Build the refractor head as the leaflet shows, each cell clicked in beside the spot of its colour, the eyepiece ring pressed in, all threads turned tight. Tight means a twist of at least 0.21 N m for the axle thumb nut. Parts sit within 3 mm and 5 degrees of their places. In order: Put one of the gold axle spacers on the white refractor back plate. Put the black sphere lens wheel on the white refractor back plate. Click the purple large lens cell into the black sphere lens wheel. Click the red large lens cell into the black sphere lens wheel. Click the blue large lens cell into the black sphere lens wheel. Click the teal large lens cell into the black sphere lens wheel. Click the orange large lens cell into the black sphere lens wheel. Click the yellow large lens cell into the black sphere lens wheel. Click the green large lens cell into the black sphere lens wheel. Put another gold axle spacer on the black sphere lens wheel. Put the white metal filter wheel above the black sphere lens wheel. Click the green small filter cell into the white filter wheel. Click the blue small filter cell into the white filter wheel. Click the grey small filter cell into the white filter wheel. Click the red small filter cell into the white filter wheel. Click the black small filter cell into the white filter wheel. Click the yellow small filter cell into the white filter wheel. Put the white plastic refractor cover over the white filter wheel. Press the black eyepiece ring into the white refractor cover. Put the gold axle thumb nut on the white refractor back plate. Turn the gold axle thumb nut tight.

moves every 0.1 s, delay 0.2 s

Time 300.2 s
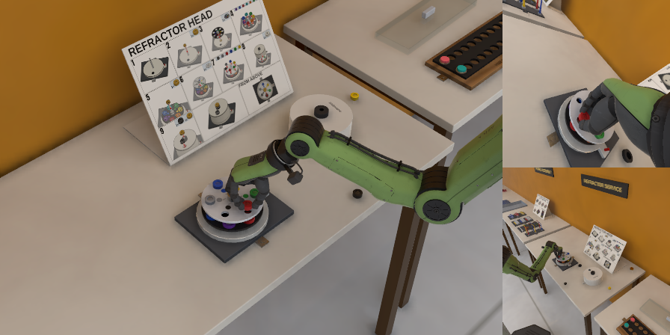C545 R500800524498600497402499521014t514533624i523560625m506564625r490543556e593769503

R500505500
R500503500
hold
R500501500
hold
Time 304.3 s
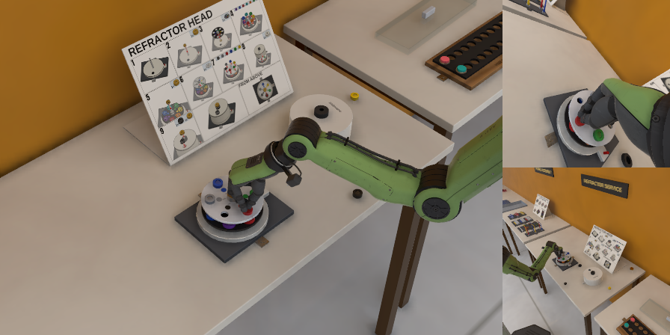C545 R499801525499600500401499517000t515544624i524550626m506551624r490541559e591768503

R524496512500505499500t500479502i500515500m500513501r500499508
R536493516500508500500t500479502i500517500m500514502
R544495518500510500500i500514499m500511501
R546498519500512500500i499506499m500506500
R546500520500513500500i499501500
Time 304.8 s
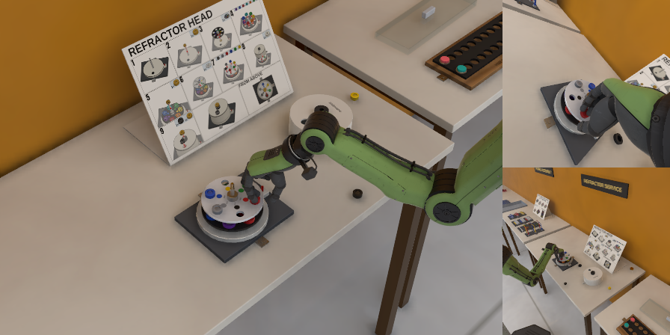C545 R511799530500600500403500526025t515526625i524567626m506566625r490540566e599772505

R546500521500513499500
R547500520500514499500i500499500
R547500520500515500500
R547500520500515500500
R546501520500515499500
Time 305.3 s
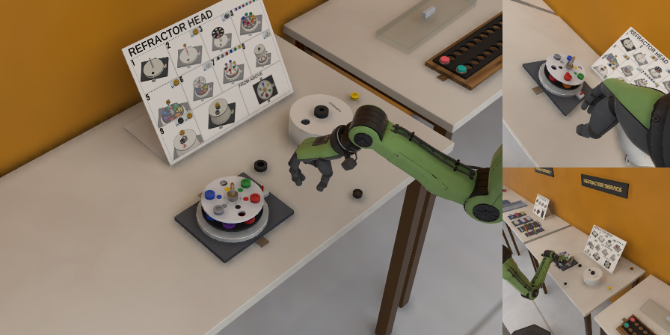C545 R536799541500600500413500549032t515523625i523570625m506570625r490540566e621778511

R545506520500515499500
R542511519500514500500
R530516513500508500500
R516519507
R506516503
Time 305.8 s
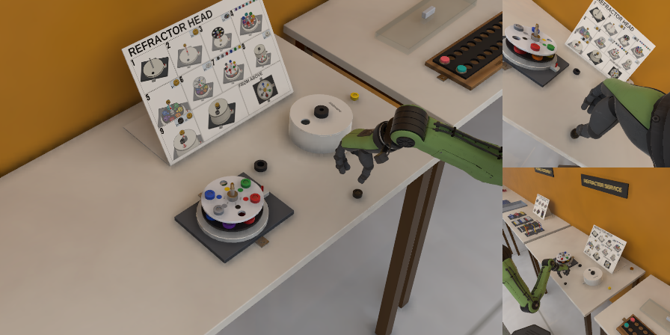C545 R560802551499600500429499571032t515523625i523570625m506570625r490540566e647776523

R501510501
R500505501
R500502500
hold
hold
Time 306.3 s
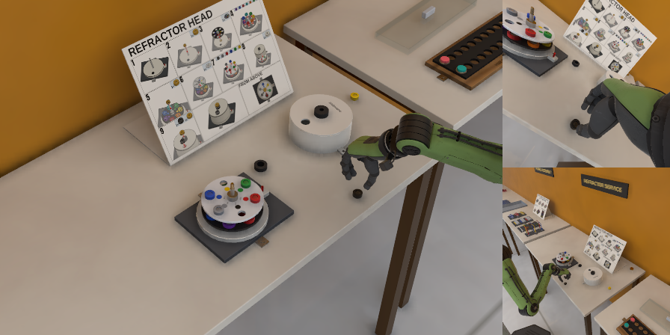C545 R563808552500600500430500571032t515523625i523570625m506570625r490540566e653774524

hold
R500509500500498500500
R501518499500497500500
R501520499500497500500
R501518499500497500500
R500513500
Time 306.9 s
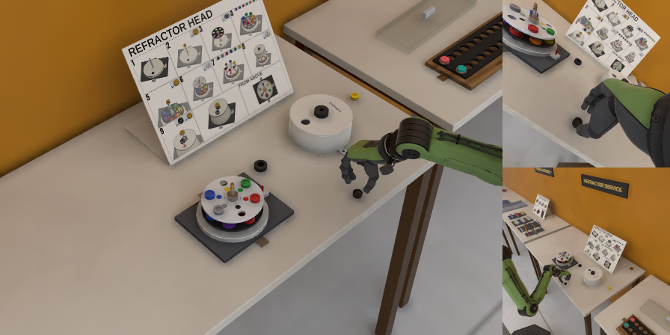C545 R563812552500600500428500569032t515523625i523570625m506570625r490540566e653775523

R500508500500499500500
R500504500
hold
hold
hold
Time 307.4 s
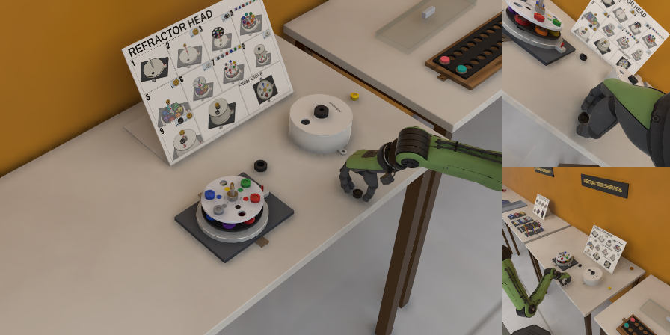C545 R563818552500600500426500567032t515523625i523570625m506570625r490540566e654775521

Rt500507499i500496500m500495500
hold
Rt500506500i500496500m500495500
Rt500504500i500496500m500495500
Rt500503500i500496500m500495500
Rt500501500i500496500m500498500
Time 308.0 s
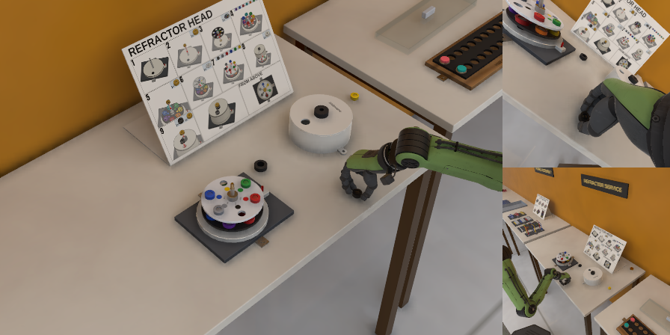C545 R563818552500600500426500567020t515530624i523565625m506565625r490540566e654775521

Ri500499500
Rt500508498i500498499m500497498r500500499
Rt501514496i499495498m500494497r500500497
Rt502518494i499493498m500491497
R500495500i499493498r500500497
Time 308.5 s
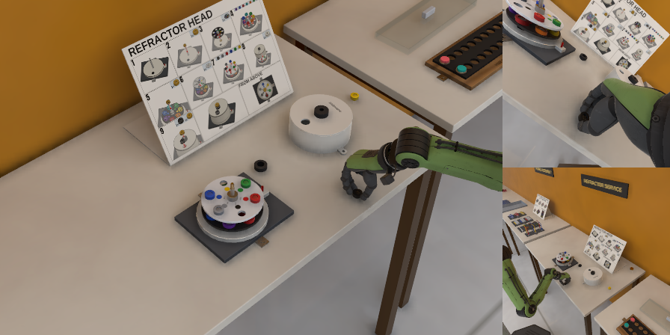C545 R563818552500600500426500567017t515531624i524563625m506563625r490540565e654775521

R500485500500502500500t501516495i499492498m500491497r500500497
R500473500500504500500
R499463500500506500500r500500497
R496457498500505500500
R490454496500504500500m499491496r500501497
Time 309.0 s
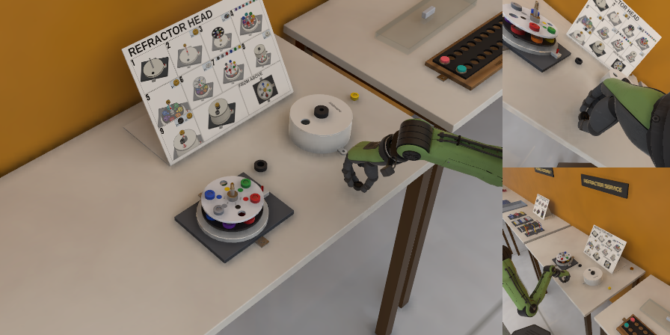C545 R563812552500600500428500569015t516532624i524562625m507562626r490540561e654774523

R480460492500499499500
R468471487500492499500
R460483484500486499500r500501498
R457493483500484500500
R455498482500484500500
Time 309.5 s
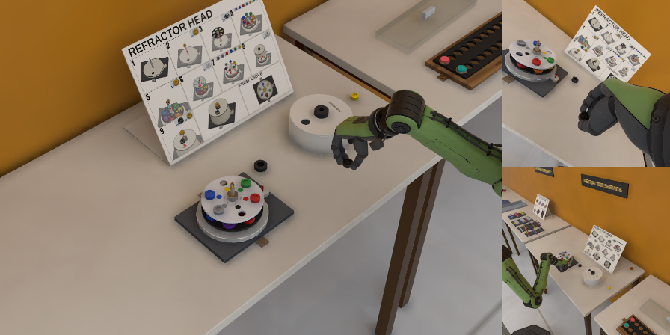C545 R555791548500600500428500569015t516532624i524562625m506562625r490541557e638776524

R454500482500484500500
R452500481500484501500
R452500481500485501500
R452500481500486500500
R453500481500487500500
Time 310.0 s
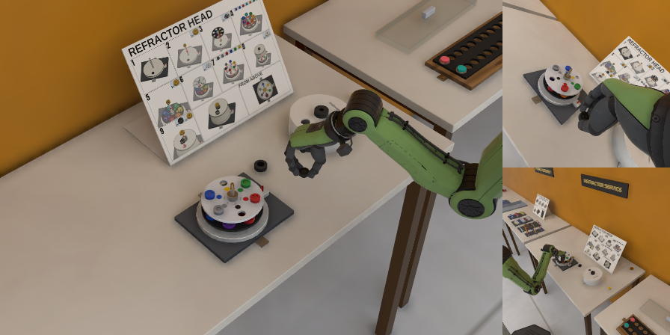C545 R527789538500600500409500542015t516532624i524562625m506562625r490542556e614776512

R453500480500488501500
R453500480500489501500
R453503481500490501500
R453506482500491501500
R461512485500493501500
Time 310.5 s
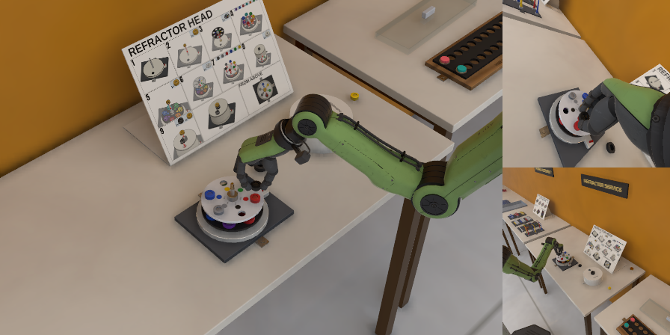C545 R501789528501600500402501519015t516532624i524562625m506562625r490542556e592769506

R476517490
R489518495500499501500
R497512498
R500507499
hold
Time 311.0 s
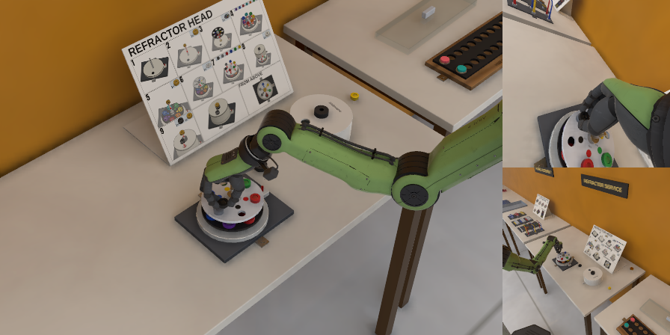C545 R487796522500600500401500510015t516532624i524562625m506562625r490542556e580761504

R500502500
hold
hold
hold
R498500502499501501500
R495501503499502501500
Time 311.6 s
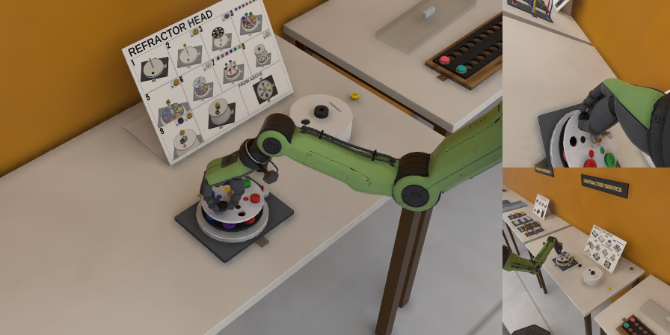C545 R487798522500600500401500510015t516532624i524562625m506562625r490542556e581761504

R494502504499502501500
R494502504
R497504502
R499505501500500500500
R500506500
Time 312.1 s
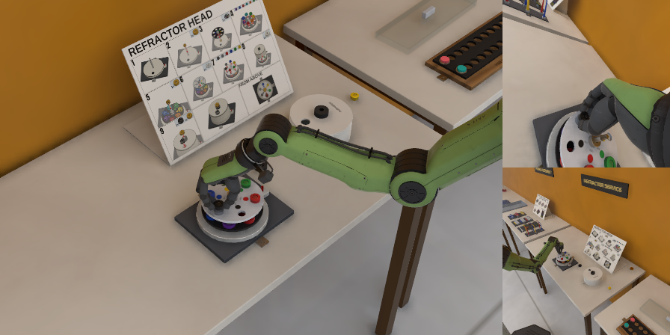C545 R484799524499600500401499513015t516532624i524562625m506562625r490542556e580760505

R500505500
R501507500
R501508500
R501509500t499515495i498492497m500492497r500501500
hold
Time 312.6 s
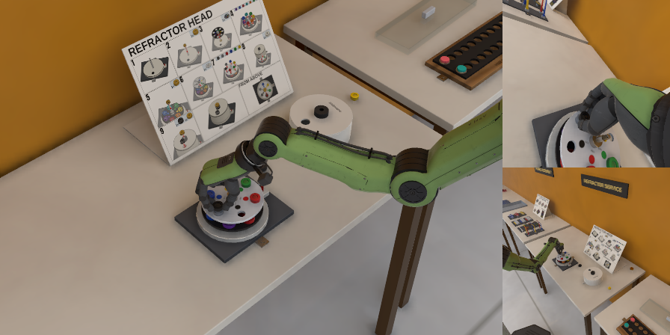C545 R484800524498600500401498513015t516532624i524562625m506562625r490542556e579760505

R502509499
R504508498
R508508496
R510508495500499499500
R510508495
R508508497
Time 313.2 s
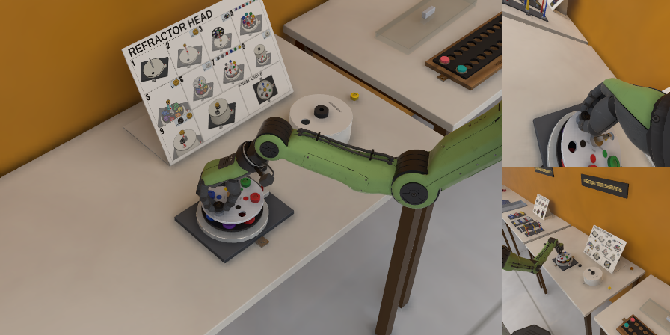C545 R485800523497600500401497513015t515533624i524562625m506563625r490543556e581761505

R505508498
hold
Rt502514496
hold
hold
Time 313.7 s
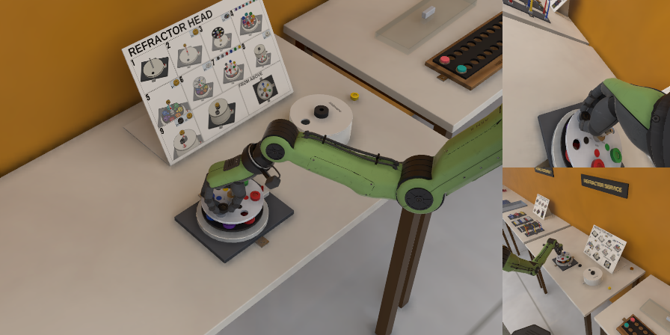C545 R487800522497600500401497512015t514533624i523562625m506563625r490543556e583762503

R502504499
R503499500
R509494501500500498500
R515490501500500498500t503515496
R520492500
R522497500500501499500
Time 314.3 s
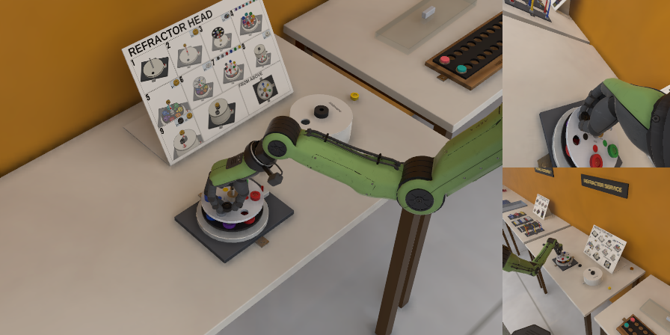C545 R490799522499600500401499512015t515532624i523562625m506562625r490543556e583763503

R516500500
R508500501t501516495
R503500501
R502500500
hold
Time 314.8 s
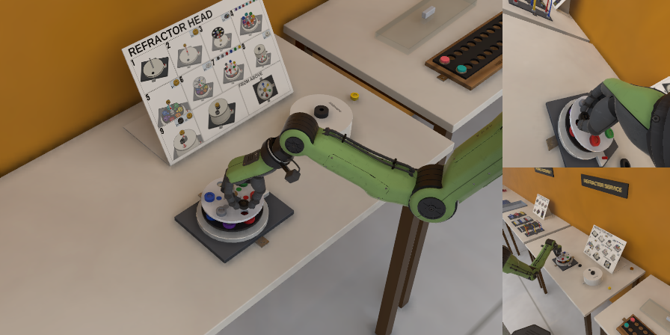C545 R498797523500600500401500513015t516532624i523562625m506562625r490543556e589767502

R500500500
hold
hold
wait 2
R500505501500501500500t500516495
R499510502500501499500
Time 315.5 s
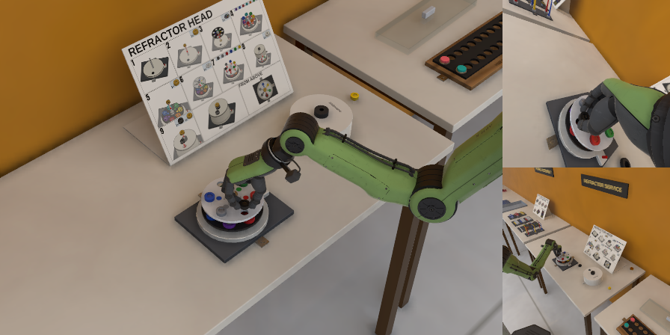C545 R498797523500600500401500513015t516532624i523562625m506562625r490543556e590768502

R500511502
R500507501
R500506500
R500504500
R500503500
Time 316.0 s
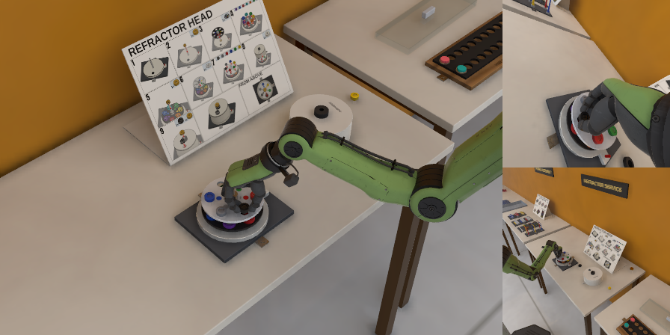C545 R498801523501600500401501514015t516532624i523562625m506562625r490543556e590768503

hold
R499501500
R497501499
R494501497500499500500
R492501497
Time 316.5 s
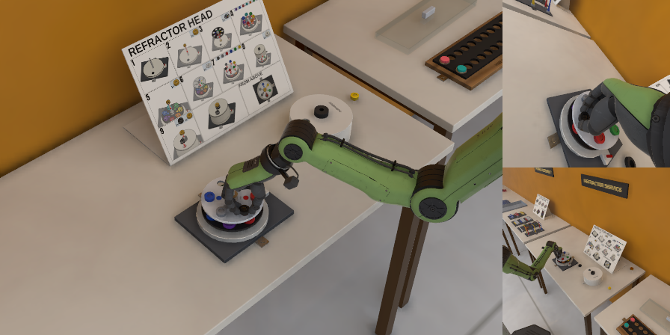C545 R498802523501600500401501514015t516532624i523562625m506562625r490543556e590768503

R490501497500498500500
R488501497
R487501498500499500500
R487501500500499500500
R489500501
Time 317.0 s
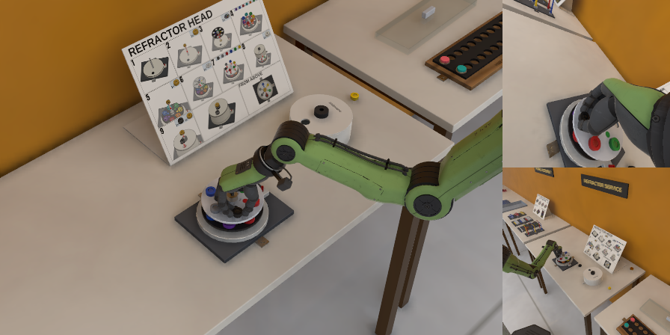C545 R493802521501600500401501512015t516532624i523562625m506561625r490543556e587765502

R491500501t499516494i499493498m500493497
R494501501
R496501501
hold
R499500501
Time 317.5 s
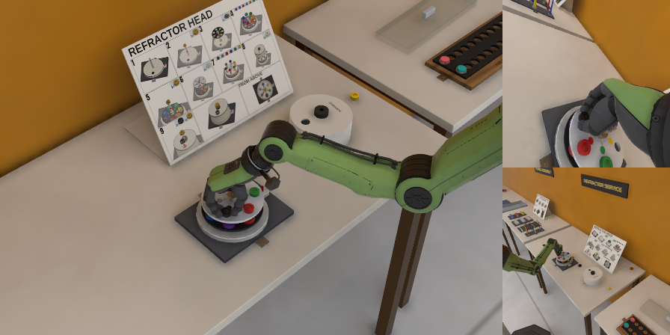C545 R488802522501600500401501511015t516532624i524562625m506562625r490543556e582762504

hold
hold
R500500500t499512497i499494499m500494498
R500499500500501501500t500504499i500498499m500498499
Rt500499500i500501500m500501500
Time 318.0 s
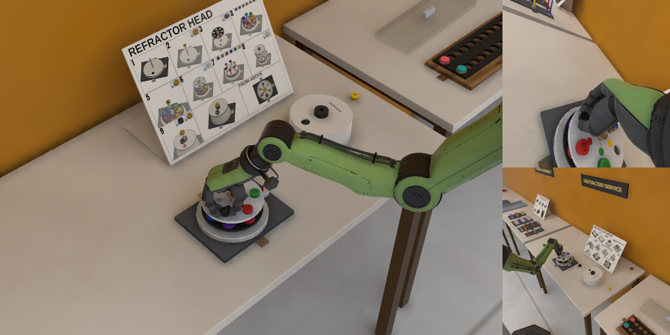C545 R488802522501600500401501511015t516532624i524562625m506562625r490543556e582762504

R500499500t500498500i500502500m500502500
R500497500500500500500t500498500i500503500m500503500
R500495500
R499494500
R497493501t500499500m500501500r500498504
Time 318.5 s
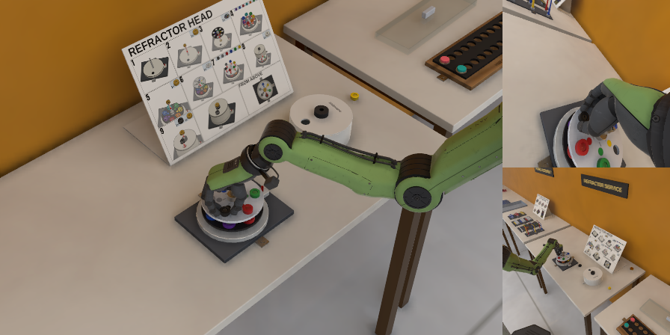C545 R488802522500600500401500512020t516529624i524564625m506564625r490543556e582762504

Rt500498500m500501500r500497506
Ri500501500r500497507
Rr500499506
hold
Rt500504500i500497500m500496500r500501503
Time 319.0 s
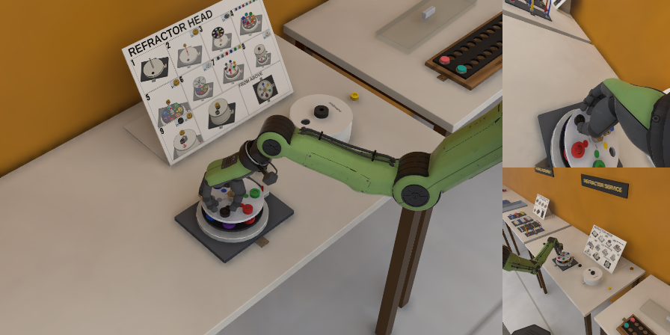C545 R487799522500600500401500512024t515527624i524566625m506566625r490540562e581761504

Rm500495500
Rt499504500i499496500m500495500
R500501500t499504500i499496500m500495500
R500504500t500504500i500496500m500495500
R500507500t500504500i500496500m500495500
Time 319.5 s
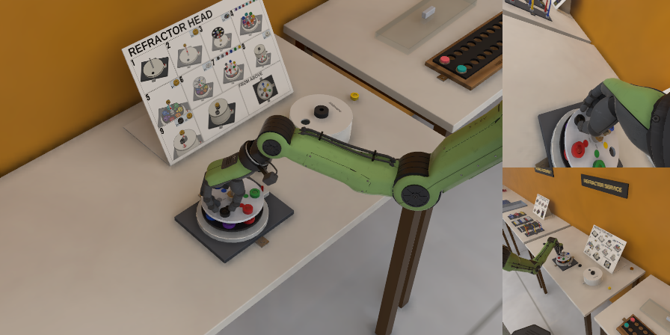C545 R487799522500600500401500512017t515531624i524563625m506562625r490541566e581761504

R500508500t500504500i500496500m500495500
R500510500t500504500i500496500m500499500
R501513499t500505500i500501500
R501513499t500506499
Rt500507500
